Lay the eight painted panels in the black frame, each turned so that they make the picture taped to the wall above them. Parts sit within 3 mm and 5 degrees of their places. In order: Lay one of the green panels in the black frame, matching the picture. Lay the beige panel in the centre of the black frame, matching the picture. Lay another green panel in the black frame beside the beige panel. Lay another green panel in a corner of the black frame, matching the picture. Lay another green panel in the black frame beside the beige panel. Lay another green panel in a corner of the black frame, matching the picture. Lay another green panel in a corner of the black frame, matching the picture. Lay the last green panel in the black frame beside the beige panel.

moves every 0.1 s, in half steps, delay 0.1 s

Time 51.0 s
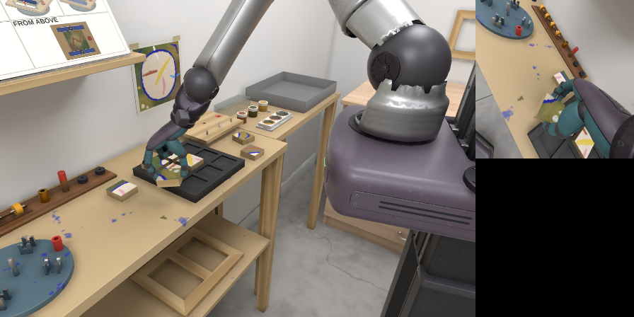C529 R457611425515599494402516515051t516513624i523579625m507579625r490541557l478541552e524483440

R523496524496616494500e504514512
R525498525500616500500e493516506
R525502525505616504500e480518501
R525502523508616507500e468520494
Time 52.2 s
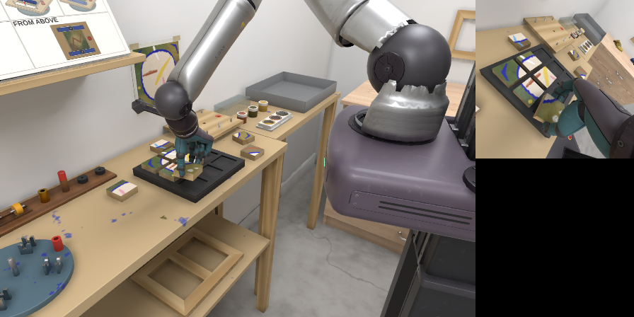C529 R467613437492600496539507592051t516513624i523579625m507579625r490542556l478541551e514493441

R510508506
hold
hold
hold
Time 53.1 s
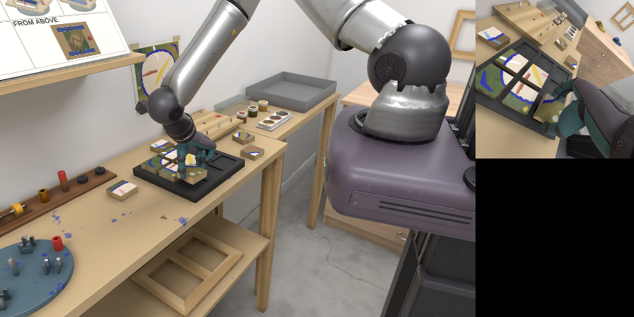C529 R469617438492600499556506583051t516513624i523579625m507579625r490542556l478541551e511498441

R506520500
R508510501503500499500
R506508500503500493500t500518497i500492499r500501500
R501510498502500488500
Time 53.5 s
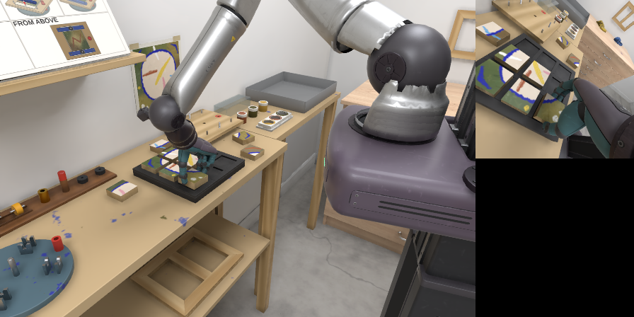C529 R469620438492600499556505583051t516513624i523579625m507579625r490542556l478541551e510500442

R498510499503500486500
R498508499502500490500
hold
hold
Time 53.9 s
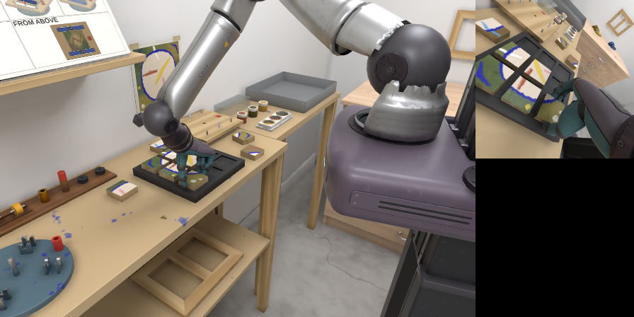C529 R469622438499600500556500583051t515513624i524579625m507579625r490543556l478541551e507503440

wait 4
R502500501
hold
hold
Rt500509499i500496500m500495499
Rt500501500i500501500m500499500
R502500501t500498500i500502500m500502500
Rt500496500i500504500m500504500
Rt500494500i500507500m500508500r500499502l500499501
Rr500498504l500499504
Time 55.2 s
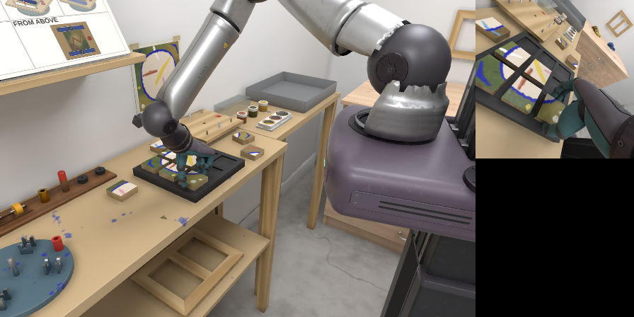C529 R469622438499600500556500583056t515510624i524581625m507581625r490543556l478541551e506503440

Rt500498500m500504500r500499503l500499503
Rr500499506l501499505
R504486495t500501500l501499504
R508462490r500499505l501499504
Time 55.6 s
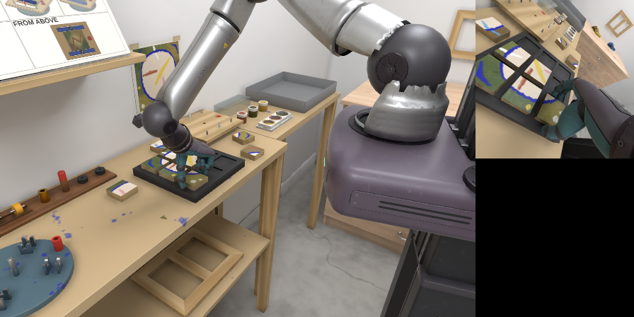C529 R469622439499600500556500583066t515506624i524587625m507587625r490541561l478540555e506503440

R518450464r500500502l500500502
R535454426r500500502e502466484
R515470401l500500501
R462484404501498498500
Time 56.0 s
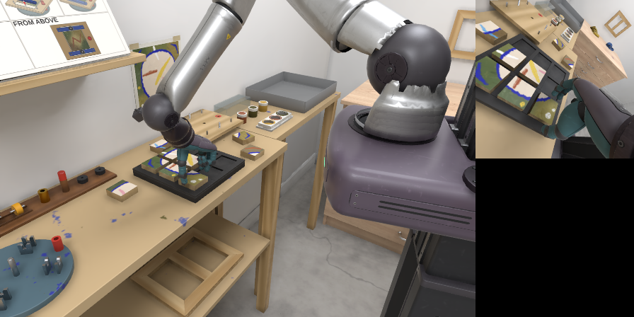C529 R471617434499600500556500583065t515507624i524587625m507587625r490540565l479539559e508499439

R402494432
R360498467
R344500499498498499500
R340498526
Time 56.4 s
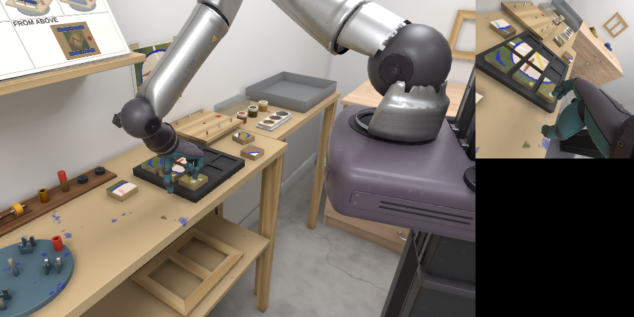C529 R461615422500600501555499583065t515507624i524587625m507587625r490540566l479539560e499502432

R344500542499496502500
R349502553
R372512549
R406526538
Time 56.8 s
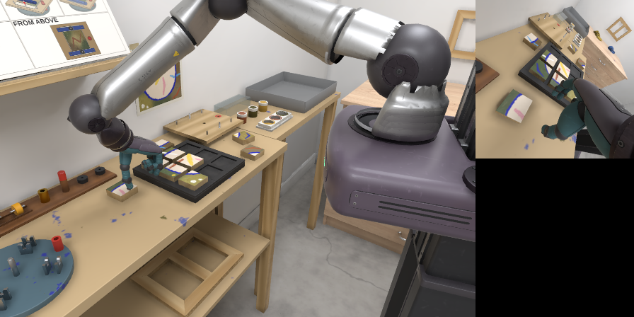C529 R436615427500600500554500584065t515507624i524587625m507587625r490540566l479539560e491512426

R443532525
R471524514
hold
hold
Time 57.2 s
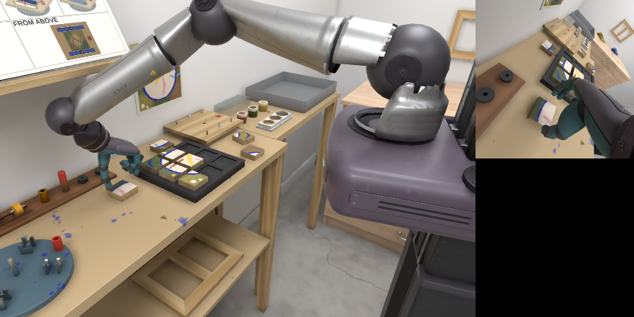C529 R423619432500600500554500584065t515507624i524587625m507587625r490540566l479539560e486522420

R501500503500500500500
hold
hold
hold
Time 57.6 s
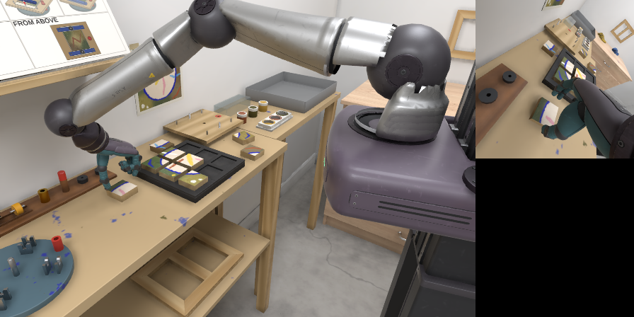C529 R423620432500600500554500584065t515507624i524587625m507587625r490540566l479539560e485523420

R503518499
R503534497500498500500
R503542497
R503534499
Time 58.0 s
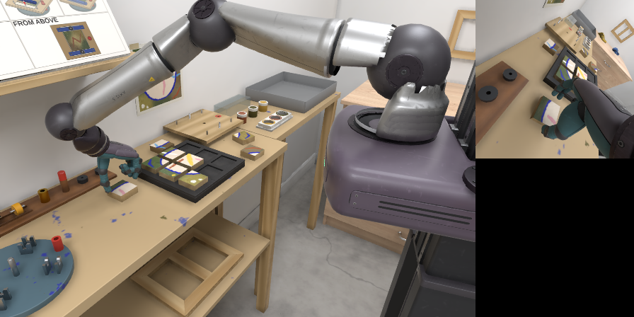C529 R423623432500600500553500585065t515507624i524587625m507587625r490540566l479539560e485524420

R503522499
hold
hold
hold
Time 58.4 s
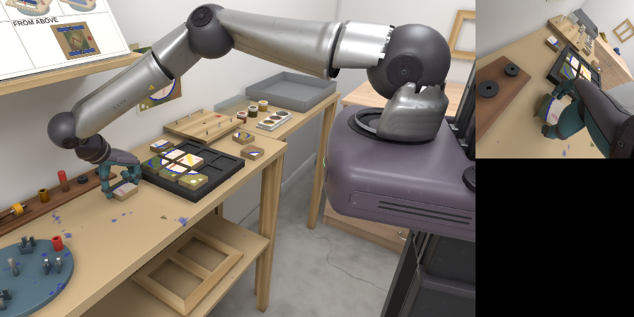C529 R423626432500600500553500585065t515507624i524587625m507587625r490540566l479539560e484527419

hold
Rt500506500i500494500m500495500
hold
Rt500506500i500494500m500495500
Rt500505500i500495500m500495500
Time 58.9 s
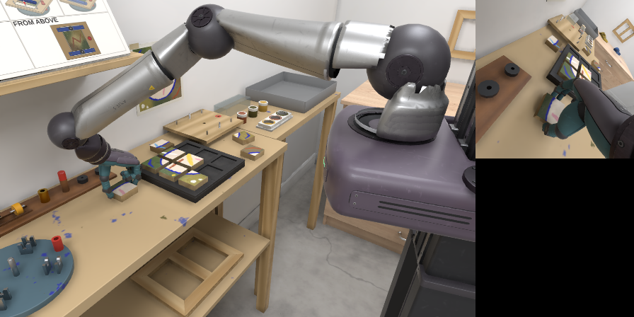C529 R423627432500600500553500585056t515511624i524582625m507583625r490540566l479539560e484527419

Ri500499500m500495500
Rt500499500m500499500
Rt500506500i499497500m500498500r500500499l500500499
Rt501513499i499493500m500495499r500500497l500500497
R504494501t501519497i499491499m499493498l501500497
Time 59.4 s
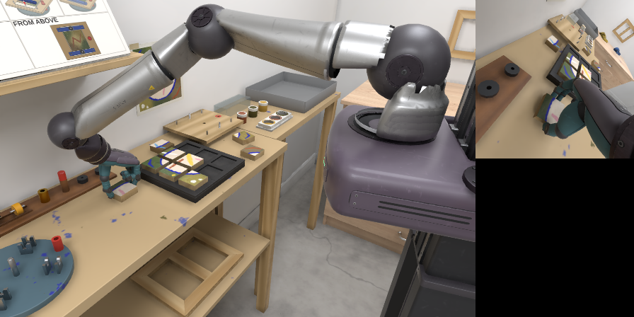C529 R423627432500600500553500585053t515512624i524580625m507580625r490540566l479539559e484527419

R504472501m499492498r500500497
R506446502500496500500t501518497i499490499m499491498r500500497l501501497
R519428507498476499500
R535424514498452499500r500500497
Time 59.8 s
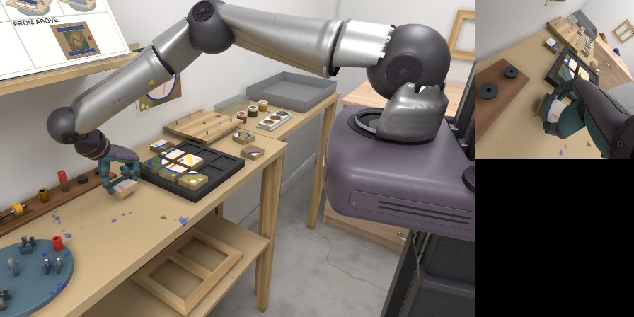C529 R423622432500600500552500585051t515514624i524580625m506580625r490540562l479540555e485525419

R555438524498428499500t501518498r500500497l500500498
R566458528498414499500
R573478528496404499500r500501497l500500498e587408570
R572490526496400499500
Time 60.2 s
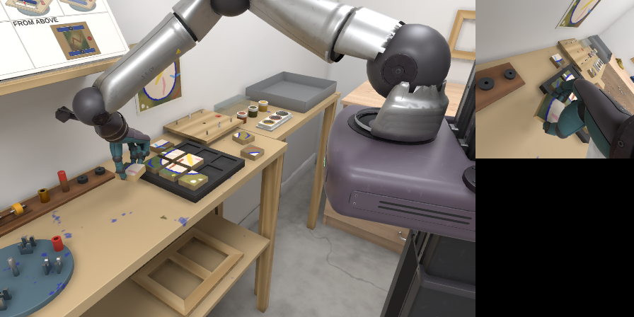C529 R430613436500600499518500598051t515514624i523580625m506580625r491540559l479540553e493509428

R570496525496396499500
R567498522497394497500r499501499l500501499
R565498521497394497500
R563500520499394497500e594456550
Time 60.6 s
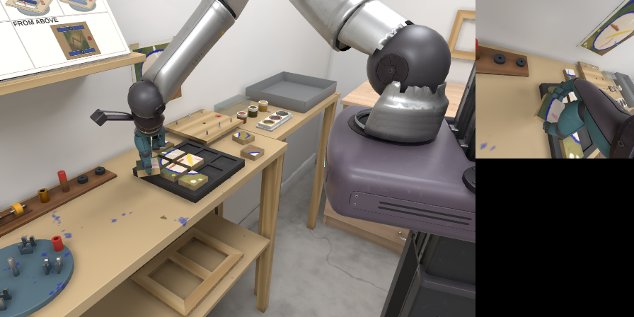C529 R441613440502600499463502593051t515514624i523580625m506580625r490542557l479541552e507497437

R561500519499394497500t500518497r500501499l500501499e595464548
R561500519499392497500e594472545
R559498519499392497500e587474536
R561498519499392497500e580480531
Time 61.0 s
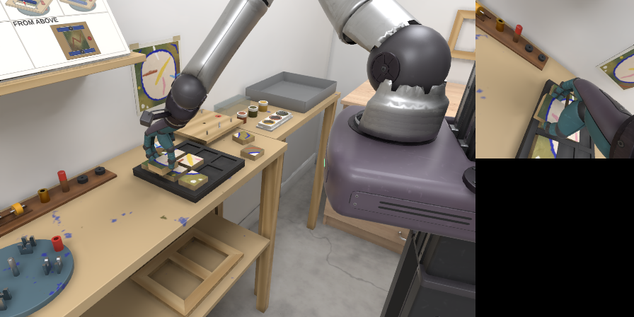C529 R449613443505600500419504558051t514514624i523579625m506580625r490543556l478542551e521490444

R560498521501394498500
R562498522501394498500
R562500522501394498500
R564500523501394498500
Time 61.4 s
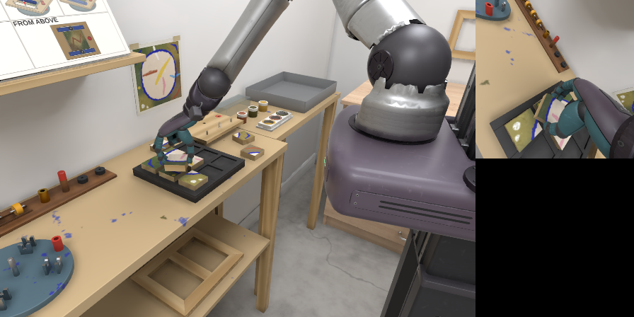C529 R458613446505600503400505504051t514514624i523579625m506580625r490543556l478542551e533487448

R569500522501396498500
R573500526503398499500e527510515
R575500527503402499500e522514515
R575500527503408499500
